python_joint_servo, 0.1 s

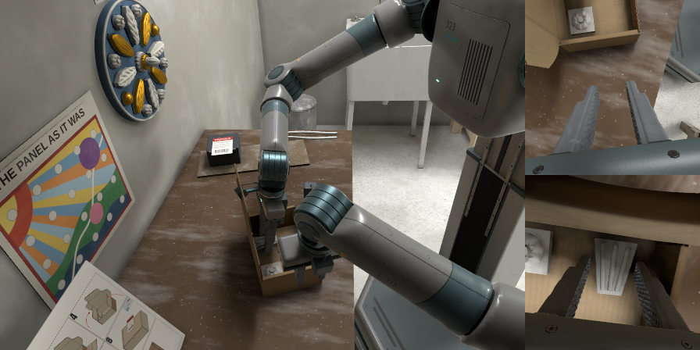R joints 62 22 -90 93 53 -79 76, 604 -61 23, 17 -1 -98, -2 -100 1, 57. L joints 53 46 -55 109 79 -90 -38, 562 211 185, -1 -31 -95, -100 2 0, 36. Torso joints 825. Base. Camera 709 668 820, -13 -78 -61, -97 24 -10
right.servo_j([1.076, 0.379, -1.567, 1.622, 0.921, -1.380, 1.330])
right.gripper.move(0.057)
left.servo_j([0.926, 0.810, -0.951, 1.903, 1.387, -1.565, -0.659])
left.gripper.move(0.036)
torso.move(0.825)
base.move(0.000, 0.000, 0.000)

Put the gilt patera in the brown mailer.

right.servo_j([1.135, 0.405, -1.526, 1.727, 0.978, -1.474, 1.364])
left.servo_j([0.926, 0.810, -0.951, 1.904, 1.386, -1.565, -0.658])
